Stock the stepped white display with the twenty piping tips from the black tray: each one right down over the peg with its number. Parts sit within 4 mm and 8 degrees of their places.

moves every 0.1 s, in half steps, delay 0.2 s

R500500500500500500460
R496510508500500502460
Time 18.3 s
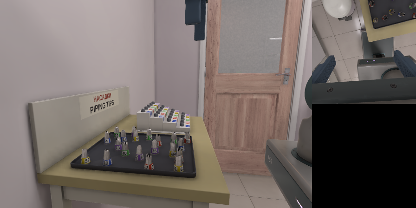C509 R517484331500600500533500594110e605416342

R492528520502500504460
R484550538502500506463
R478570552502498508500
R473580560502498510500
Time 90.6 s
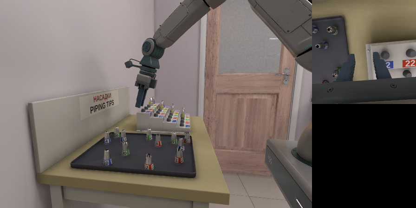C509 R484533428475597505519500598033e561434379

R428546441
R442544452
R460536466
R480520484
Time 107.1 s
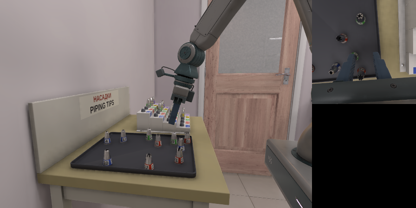C509 R515543397474596506519499598033e580421364

R502506490
hold
hold
R498526502
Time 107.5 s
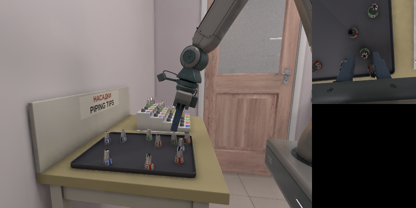C509 R516546391474597505519500598033e579421362

R498550502
R498556502
R500538502
R502520500
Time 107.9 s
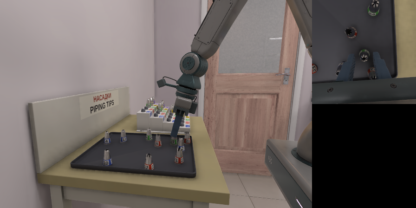C509 R515552391475597505519500598033e576422365

hold
hold
hold
R500498500500500500483
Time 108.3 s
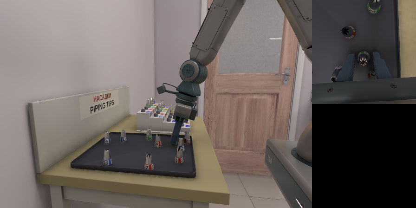C509 R515556392474597505519500598033e572424368

R500500500
hold
hold
hold
hold
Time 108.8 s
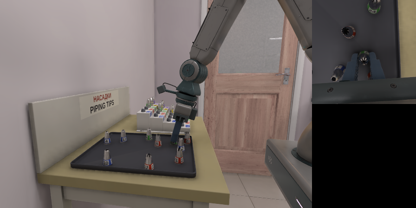C509 R515556392474597505519500598020e572424368

R500488500
R500466500
R502446518
R504436550
R505444582
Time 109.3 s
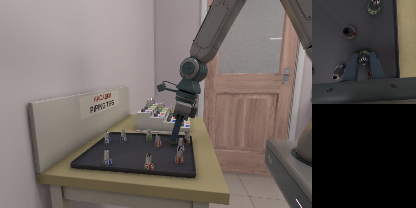C509 R515553392475597505519500598020e574423366

R505460600
R505474606
R505482608500500500500
R507486610
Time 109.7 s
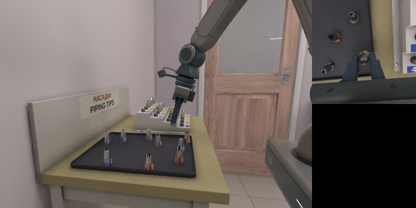C509 R516542406475597505519500598020e581421367

R507490610
R507494610
R507498610
R507502610
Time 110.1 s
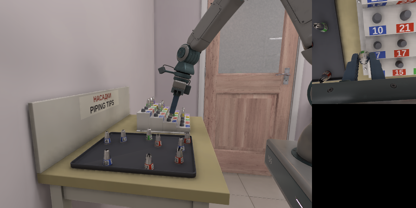C509 R518539428475597505519500598020e580425377

R507508610500500502500
R507512596
R505516574
R502512546
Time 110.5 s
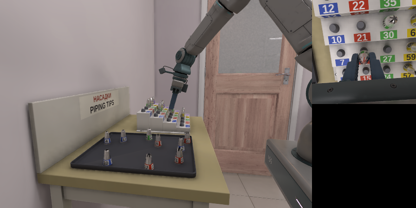C509 R519539450475597504519500598020e578432390

hold
R502502504
hold
R500500500
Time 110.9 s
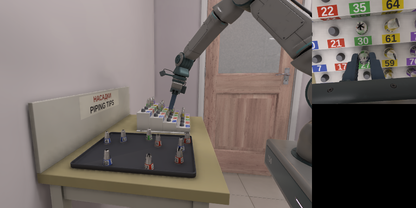C509 R520541461474597504519501598020e577437397

R500506500
R500518500
R500528500
R500526500
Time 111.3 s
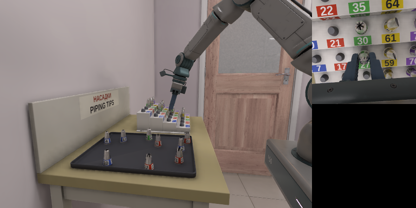C509 R520542461474597505519500598020e577437397

R500518500
hold
hold
R500504498500500500513
